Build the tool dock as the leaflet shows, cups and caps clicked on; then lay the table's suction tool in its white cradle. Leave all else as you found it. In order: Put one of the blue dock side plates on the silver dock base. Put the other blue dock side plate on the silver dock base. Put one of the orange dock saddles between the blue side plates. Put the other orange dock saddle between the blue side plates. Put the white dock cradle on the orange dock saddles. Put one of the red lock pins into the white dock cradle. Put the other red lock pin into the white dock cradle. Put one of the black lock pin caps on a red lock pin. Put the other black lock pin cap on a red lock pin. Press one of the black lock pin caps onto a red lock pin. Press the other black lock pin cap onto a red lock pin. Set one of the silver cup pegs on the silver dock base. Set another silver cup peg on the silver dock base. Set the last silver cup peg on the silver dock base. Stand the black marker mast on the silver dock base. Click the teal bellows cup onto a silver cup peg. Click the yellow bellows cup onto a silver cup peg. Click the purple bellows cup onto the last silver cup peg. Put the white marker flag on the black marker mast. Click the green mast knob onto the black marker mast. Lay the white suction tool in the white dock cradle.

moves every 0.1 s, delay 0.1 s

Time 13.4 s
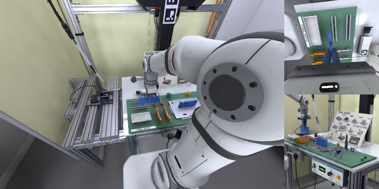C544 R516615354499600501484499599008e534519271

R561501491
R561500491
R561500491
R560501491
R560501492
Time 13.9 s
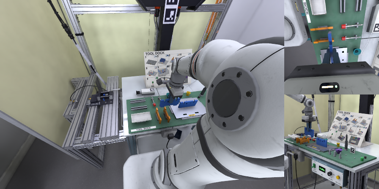C544 R548614350499600501484499599008e533519264

R561501492
R561502492
R557506492
R542515494
R526523497
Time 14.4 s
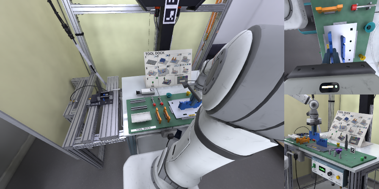C544 R579616345499600501485499599008e534519271

R512522498
R504515499
R501509500
R500506500
hold
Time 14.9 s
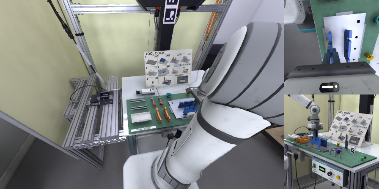C544 R583625344500600501484499599008e538519277

R500500500
hold
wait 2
R500501500
R501503500
R501504501
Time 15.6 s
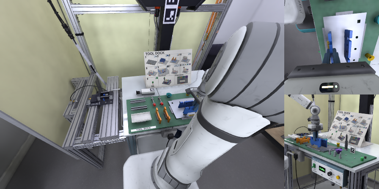C544 R583626344500600501484499599008e538519277

R500504501
R500504500
R500505500
R500505500
R500505500
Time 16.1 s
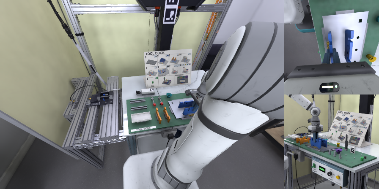C544 R584628345500600501484499599008e539519279

R500507500
R500504500
R500502500500500500500
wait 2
R500501500500500500514
hold
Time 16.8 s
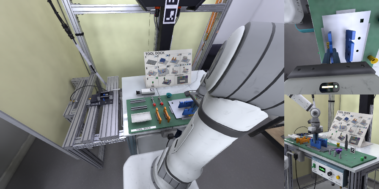C544 R584630345500600501484499599008e540519279

hold
R500500500
hold
hold
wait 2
R500487500
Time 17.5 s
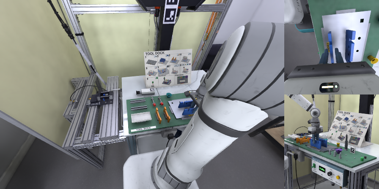C544 R583630345500600501484499599022e540519279

R499474500500503500500
R493471499500512500500
R485476498500522500504
R473488497500528501500
R461498496500531501500
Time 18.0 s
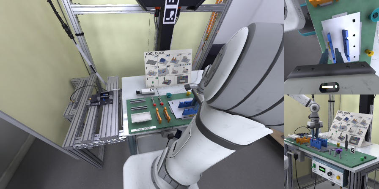C544 R580620344500600501501499600022e536519273

R455503495499531500500
R455503495500531500500
R455503495500531501500
R455504495500531501500
R455504496500531501500
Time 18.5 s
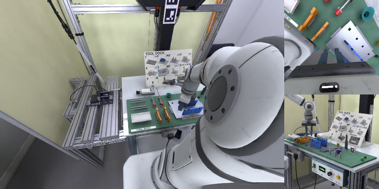C544 R558620342500600500555499584026e531519263

R455503495500531501500
R455503495500531501500
R457505496500531501500
R467509497500527501500
R479512499500521501500
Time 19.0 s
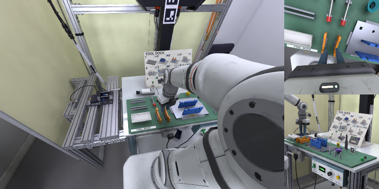C544 R535622340501600500591499541026e534520257

R490512499500514501500
R496509500500509501500
R499506500500505500500
R500504500500503500500
R500502500
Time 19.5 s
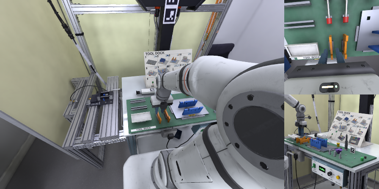C544 R529627339500600500599500517026e535519260

hold
hold
hold
hold
R499510500
R499520499
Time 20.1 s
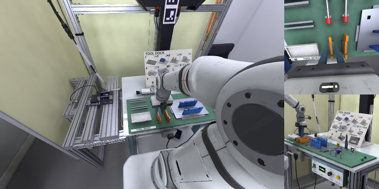C544 R529628339500600500599500516026e535519260

R499523500
R499518500
R500510500
R500503500
hold
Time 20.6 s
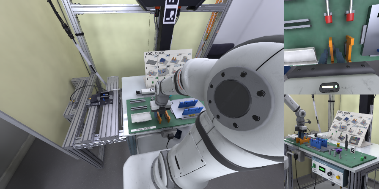C544 R528637339500600500599500516026e534519267

R500499500500500500474
hold
R500500500
hold
hold
hold
